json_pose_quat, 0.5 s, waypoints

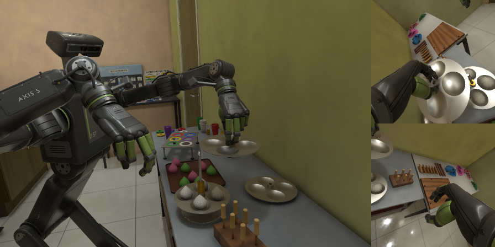R 422 -363 271, 0 0 -100, 94 -34 0, 42, tips 15 18 124, 24 76 125, 7 75 125, -10 40 66, -22 39 59. L 608 -109 248, -1 2 -100, -38 93 2, 14, tips 12 -33 124, 24 -62 125, 6 -61 125, -10 -43 56, -22 -42 51. Base. Camera 645 -784 479, -23 94 -25, 97 22 -7
{"right": {"position": [0.422, -0.363, 0.271], "rotation": [0.002, -0.819, -0.573, 0.001], "gripper": 0.042, "thumb": [0.015, 0.018, 0.124], "index": [0.024, 0.076, 0.125], "middle": [0.007, 0.075, 0.125], "ring": [-0.010, 0.040, 0.066], "little": [-0.022, 0.039, 0.059]}, "left": {"position": [0.608, -0.109, 0.248], "rotation": [0.001, 0.192, -0.981, -0.009], "gripper": 0.014, "thumb": [0.012, -0.033, 0.124], "index": [0.024, -0.062, 0.125], "middle": [0.006, -0.061, 0.125], "ring": [-0.010, -0.043, 0.056], "little": [-0.022, -0.042, 0.051]}, "base": [0.000, 0.000, 0.000]}

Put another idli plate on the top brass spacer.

{"right": {"position": [0.421, -0.362, 0.272], "rotation": [0.001, -0.819, -0.573, 0.001], "thumb": [0.015, 0.019, 0.124], "middle": [0.006, 0.076, 0.125], "little": [-0.021, 0.039, 0.059]}, "left": {"position": [0.530, -0.123, 0.254], "rotation": [0.002, 0.198, -0.980, -0.006], "gripper": 0.001, "thumb": [0.016, -0.049, 0.119], "index": [0.022, -0.053, 0.123], "middle": [0.006, -0.056, 0.123]}, "base": [0.000, -0.001, 0.000]}
